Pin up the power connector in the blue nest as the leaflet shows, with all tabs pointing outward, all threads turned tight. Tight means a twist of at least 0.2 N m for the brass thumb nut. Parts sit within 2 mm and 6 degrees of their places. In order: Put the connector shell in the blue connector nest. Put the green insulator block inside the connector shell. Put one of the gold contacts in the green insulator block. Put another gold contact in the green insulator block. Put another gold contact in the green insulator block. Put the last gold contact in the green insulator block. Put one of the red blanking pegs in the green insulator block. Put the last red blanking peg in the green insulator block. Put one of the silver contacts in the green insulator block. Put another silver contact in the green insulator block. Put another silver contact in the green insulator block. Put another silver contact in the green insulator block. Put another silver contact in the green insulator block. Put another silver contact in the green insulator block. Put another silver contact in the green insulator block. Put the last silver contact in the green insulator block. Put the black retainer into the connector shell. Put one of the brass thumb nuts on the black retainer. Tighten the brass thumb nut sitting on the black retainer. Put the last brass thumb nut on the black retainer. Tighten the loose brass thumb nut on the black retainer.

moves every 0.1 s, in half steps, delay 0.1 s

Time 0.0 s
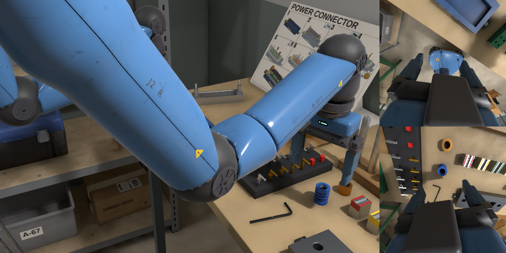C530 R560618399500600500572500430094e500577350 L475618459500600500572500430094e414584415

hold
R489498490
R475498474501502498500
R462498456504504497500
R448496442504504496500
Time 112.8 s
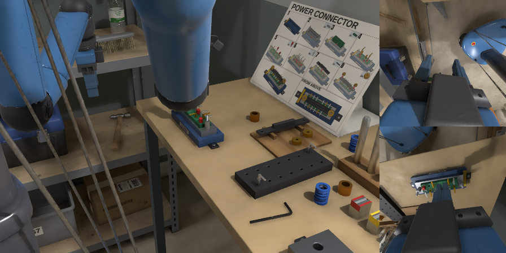C530 R495618483500600499459501591004e494572405 L428617499502599511520510402054e415590420

hold
R500506500
R501512498502500501500
R501516498
R500516500
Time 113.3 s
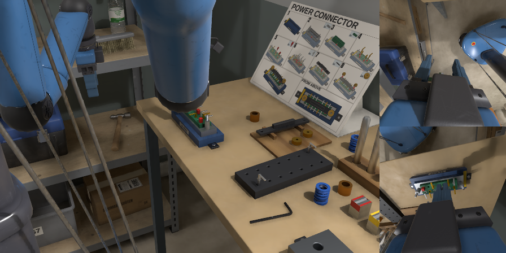C530 R495619483500600500459500591004e494573404 L428617499502599511520510402054e415590420

R500520500
R500524500
R500526500
R500526500
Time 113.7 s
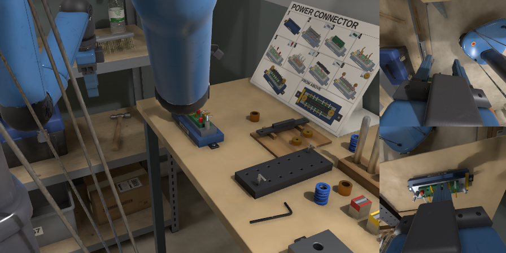C530 R495624483499600500459500591004e494573404 L428617499502599511520510402054e415590420

R500516500
hold
hold
R500500500500500500504
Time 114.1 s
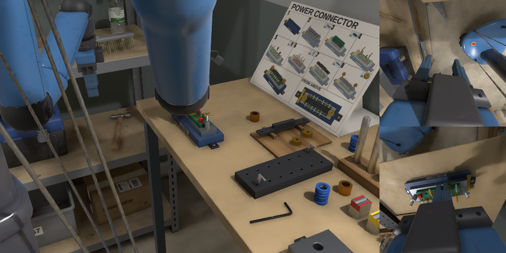C530 R495627483499600500459499591004e494573403 L428617499502599511520510402054e415590420

hold
R500490500
R500472500
R505458491500514500500
R512456477500540500500
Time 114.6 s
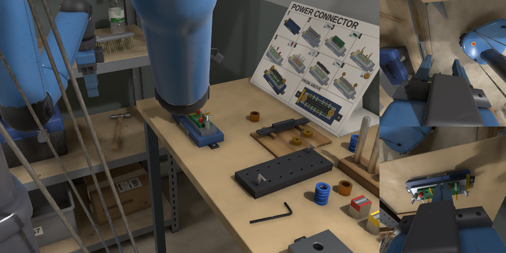C530 R495625483499600500459500591006e494573403 L428617499502599510520510402054e415590420

R520466461498566499508
R526482448498588499500
R529494443500600500500
R530500441499602502500
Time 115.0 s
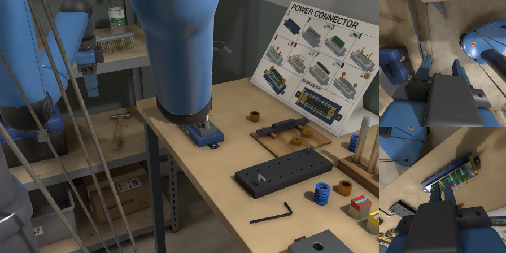C530 R499617476500600500505500600014e495577398 L428617499502599510520510402054e415590420

R530500441499604502500
R529500443500604500500
R528500440500602500500
R528500440504602502500
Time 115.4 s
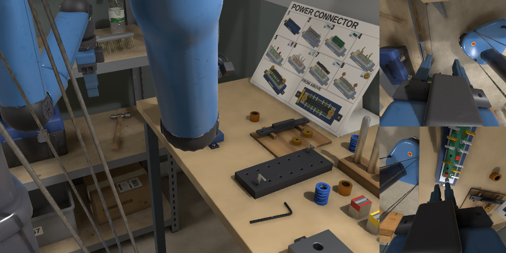C530 R506617463500600501575499566014e497583386 L428617499502599510520510402054e415590420

R528500440505604503500
R528500440505604503500
R530500441505602503500
R530502441504602504500
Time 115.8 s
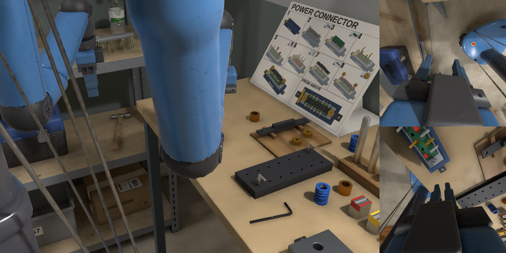C530 R513617450501600505600500493014e498587373 L428617499502599510520510402054e415590420

R528502440504602504500
R528500440504602504500
R529500443504602506500
R529500443503604508500
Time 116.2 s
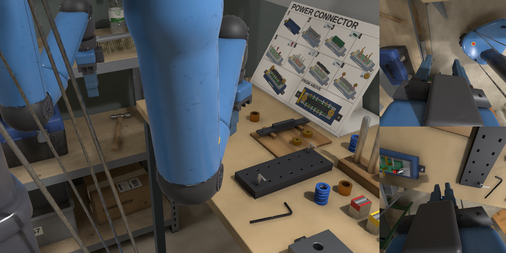C530 R519617436502600508566505425014e496590361 L428617499502599510520510402054e415590420

R530500441504604506500
R530500441504602506500
R527500442504602506500
R527500442504602506500
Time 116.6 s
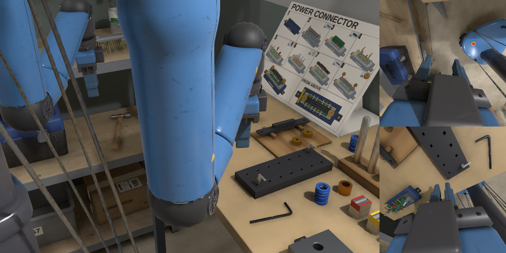C530 R526617424503600509492509401014e493590351 L428617499502599511520510402054e415590420

R529502443501602507500
R528508445500602509500
R524522456497582510500
R516540477495550513500
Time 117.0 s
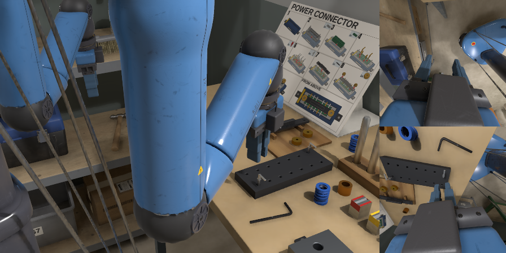C530 R532618411504600507424508436014e489590345 L428617499502599511520510402054e415590420

R506538492496522512500
R501516498497506505500
R501502498
hold
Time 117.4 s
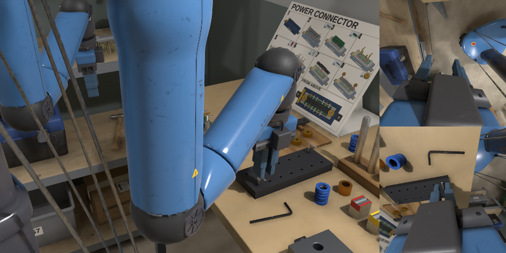C530 R535625408497600504410500456014e489590345 L428617499502599511520510402054e415590420

hold
R500510500
R501520503503498499500
R501524503
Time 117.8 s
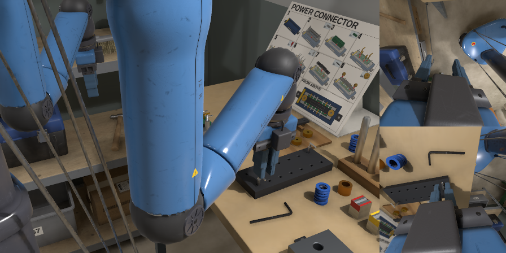C530 R535626408498600504410500455014e489590345 L428617499502599511520510402054e415590420

R500520500502498501492
R500510500
hold
R500500500
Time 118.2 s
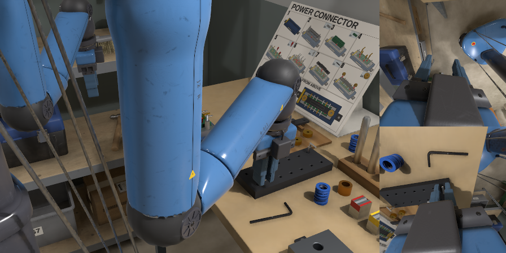C530 R535630408497600505411500454013e488590344 L428617499502599511520510402054e415590420

R500498500
R500482500
R501462498499500497500
R499440497505498491500
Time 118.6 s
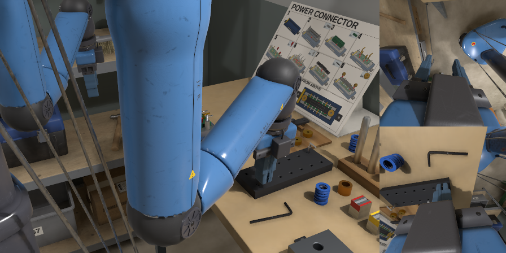C530 R535628408497600506411500454004e488590344 L428617499502599511520510402054e415590420

R494426499511490483500
R486430515511460479500
R476446535509426478500
R473470549503408481500
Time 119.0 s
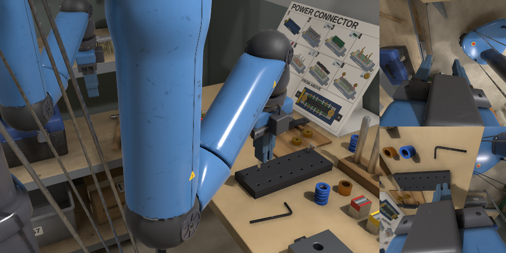C530 R533614409507599512419513443004e487590343 L428617499502599511520510402054e415590420

R472490555495400484500
R474498556491398487500
R474500556491398487500
R472500555493398487500
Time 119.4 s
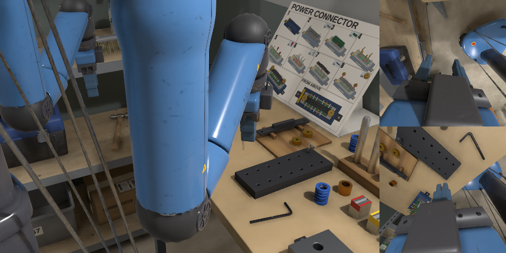C530 R527610420509598517481518403004e491590347 L428617499502599511520510402054e415590420

R470500554493396487500
R470498554494396486500
R471498557494398486500
R473500558494398486500
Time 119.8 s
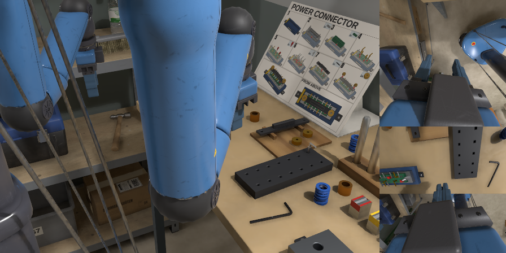C530 R521610433506598517558511419004e495590356 L428617499502599511520510402054e415590420

R474500556494398486500
R472498555494398486500
R472498555494398486500
R472500555495398488500
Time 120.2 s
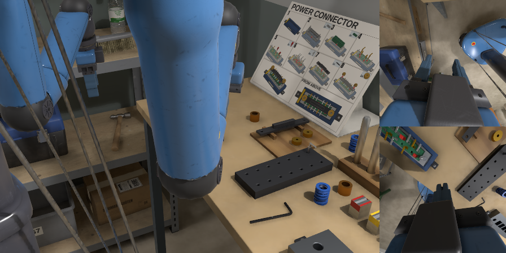C530 R514610445504599515599499484004e497589367 L428617499502599511520510402054e415590420

R471500557495396488500
R471498557492396489500
R471498557492398489500
R471498557491398491500
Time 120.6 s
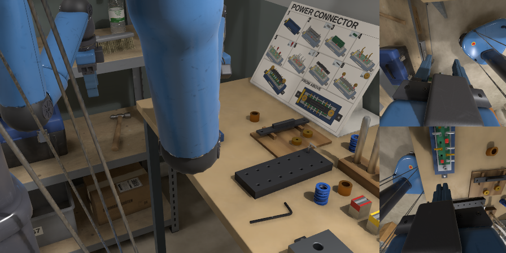C530 R508610458502599512580492559004e497586379 L428617499502599511520510403054e415590420

R471498557490396493500
R472498560488396496500
R473500558488398496500
R475510550492410498500
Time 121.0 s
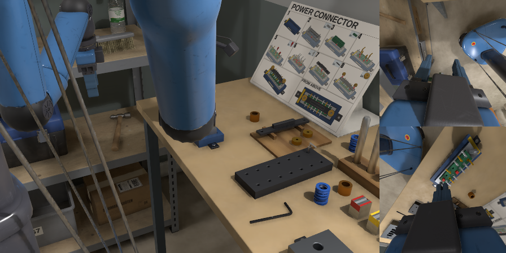C530 R501610471500600504514496599004e496579394 L428617499502599511520510403054e415590420

R480522539496426500500
R489534521500456500500
R496538507503484499500
R498526499
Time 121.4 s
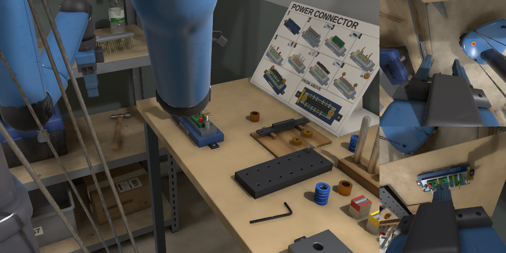C530 R497615480500600499460501592004e495574402 L428617499502599510520510402054e415590420

R501506498
hold
hold
R500506500
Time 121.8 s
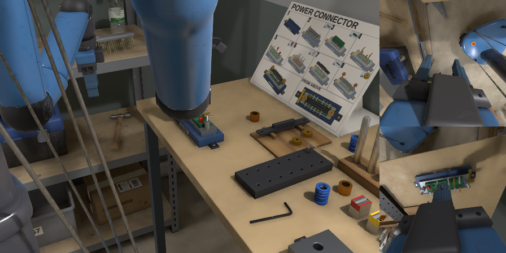C530 R497618479500600500459500591004e494575401 L428617499502599511520510402054e415590420

R500512500501500498500
R498516499
R498516499
R500520500
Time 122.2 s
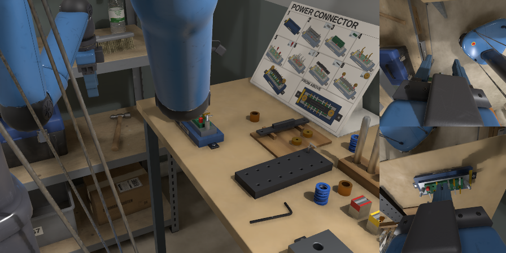C530 R497620480501600500459500591004e494575401 L428617499502599511520510402054e415590420

R500526500
R500528500
R500524500
R500514500
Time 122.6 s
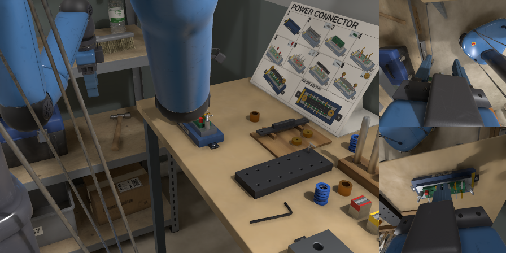C530 R497626480501600500459500591004e494576400 L428617499502599511520510402054e415590420

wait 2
R500502500500500500504
hold
R500492500
R500476500
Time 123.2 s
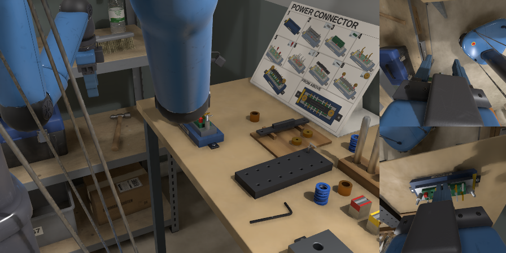C530 R497627480501600501459500591004e494576400 L428617499502599511520510402054e415590420

R509460496499514502500
R522454487499540502500
R536464478499566502508
R547482470499586502500
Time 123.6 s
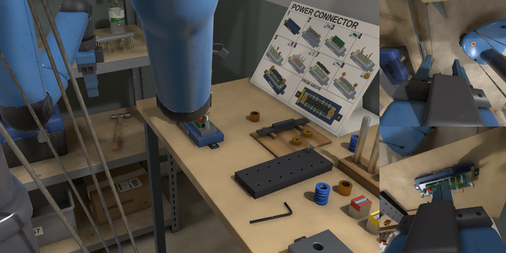C530 R499620479500600500472500596005e495576400 L428617499502599510520510402054e415590420

R554494465499598502500
R557498464500602500500
R557500466500602500500
R557500466498604499500
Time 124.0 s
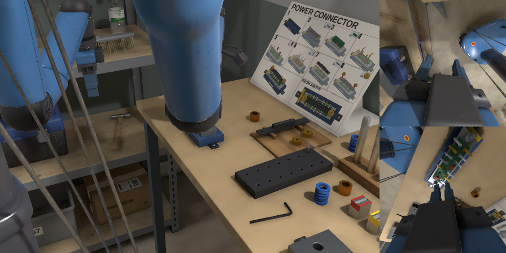C530 R510617471500600500542500591013e499579395 L428617499502599511520510402054e415590420

R556500465498604499500
R556500465500602500500
R556500465500602500500
R556498465500602500500
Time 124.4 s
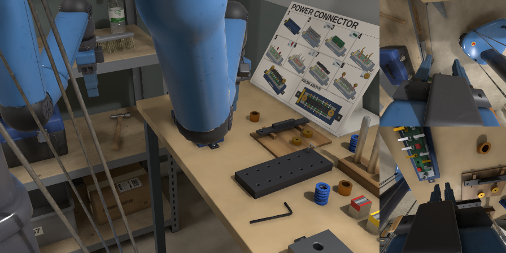C530 R523617464500600500594500533013e503581390 L428617499502599511520510402054e415590420

R556500465499604502500
R556500465499602502500
R556500465498602499500
R556500465498602499500
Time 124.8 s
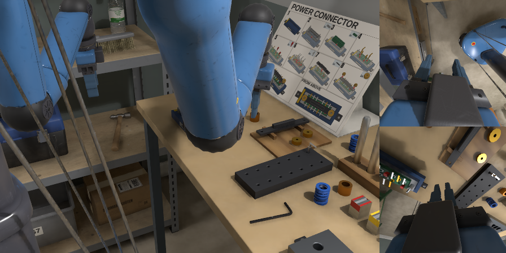C530 R536617457499600500590501456013e507582386 L428617499502599511520510402054e415590420

R557500466500602500500
R557500466500604500500
R556500465500602500500
R556498465500602500500
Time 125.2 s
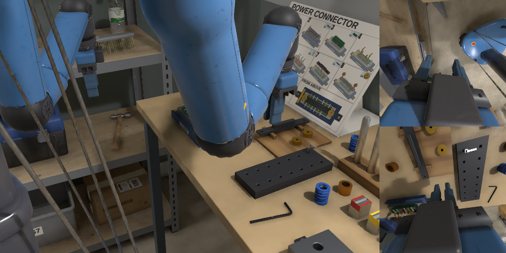C530 R549617449500600500532500405013e511582383 L428617499502599511520510402054e415590420

R556498465498602499500
R555500467498602499500
R555504467500602500500
R555508467502602501500
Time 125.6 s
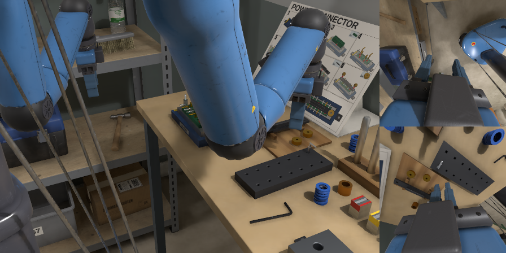C530 R561617442500600500455500411013e515582381 L428617499502599511520510402054e415590420

R546518472504584502500
R529534483505552503500
R513536493505526503500
hold
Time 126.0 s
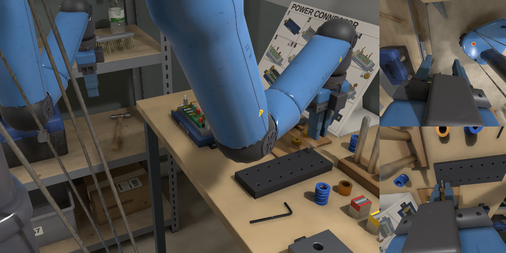C530 R571622436498600503412500452013e519582378 L428617499502599511520510402054e415590420

hold
hold
hold
R501512498502500501500
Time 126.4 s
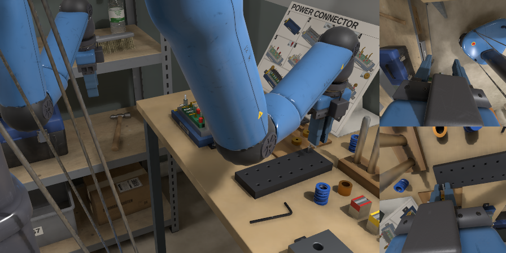C530 R571624436498600504410500456013e518583377 L428617499502599511520510402054e415590420

R499522497502502501500
R499524497
R500520500500500500492
R500510500500500500500
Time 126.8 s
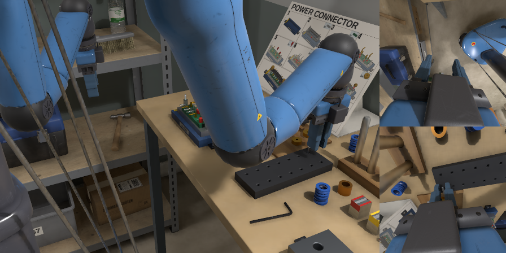C530 R571628436497600505410500456013e518583376 L428617499502599511520510402054e415590420

R499502502
hold
R500496500
R501482498
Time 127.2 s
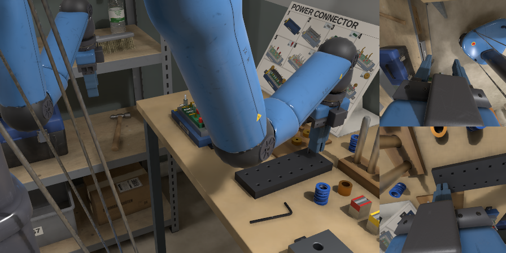C530 R571630436497600505410500456004e518583376 L428617499502599511520510402054e415590420

R501462498
R500438500496498498496
R496422500496490496500
R476430508502458487500
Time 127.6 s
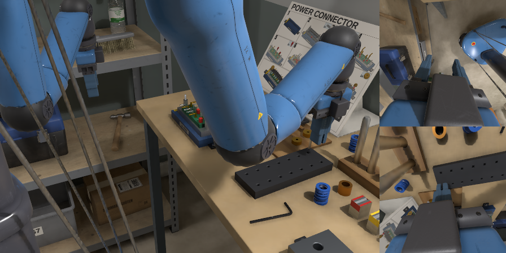C530 R571621436498600504410500456004e519582377 L428617499502599511520510402054e415590420

R456446516507424481508
R444470521505406482500
R442490526499398488500
R443500529496396491500
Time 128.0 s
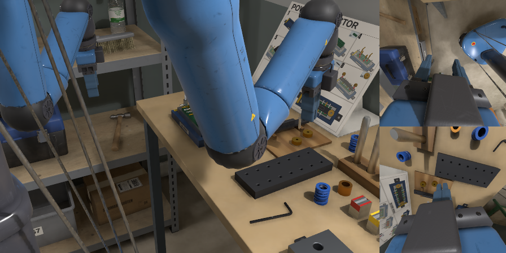C530 R563609439507599508443511419003e514584377 L428617499502599511520510402054e415590420

R445500528496396491500
R445500528496396491500
R443500527496396491500
R443500527496396491500
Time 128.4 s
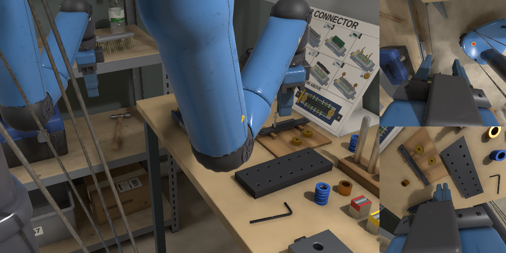C530 R551609445507599511519509402004e509585377 L428617499502599511520510402054e415590420

R443500527494398490500
R444500530494398490500
R444498530496396491500
R445498528496396491500
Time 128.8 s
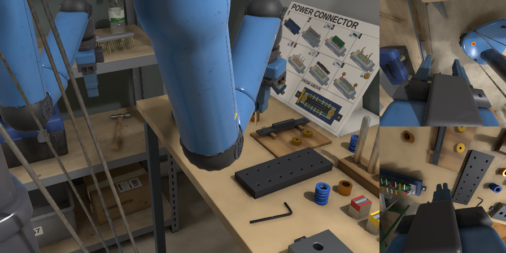C530 R538610451506599511584501445004e505585378 L428617499502599511520510402054e415590420

R445500528496396491500
R445500528496396491500
R443500527496396491500
R443498527496396491500
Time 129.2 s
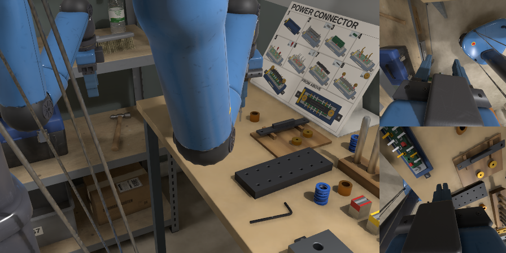C530 R526609457503599511597494522004e502584381 L428617499502599511520510402054e415590420

R444498530496396491500
R444500530496396491500
R445500528496396494500
R445498528496396494500
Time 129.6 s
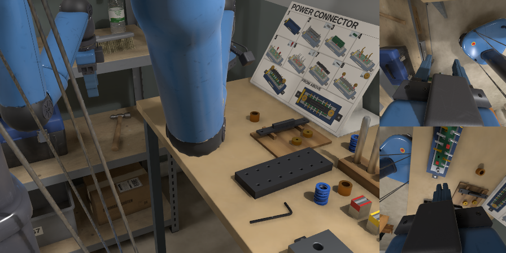C530 R513609463502600509551491585004e499583386 L428617499502599511520510402054e415590420

R445500528495398493500
R451512527490410497500
R461524523487426500500
R479534514491456500500
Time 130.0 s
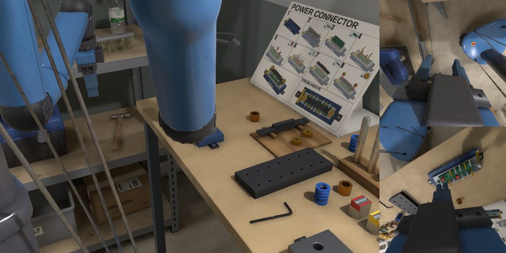C530 R501611469500600504478496598004e496580392 L428617499502599511520510402054e415590420

R493538505496484500500
R498524499
hold
R501500498
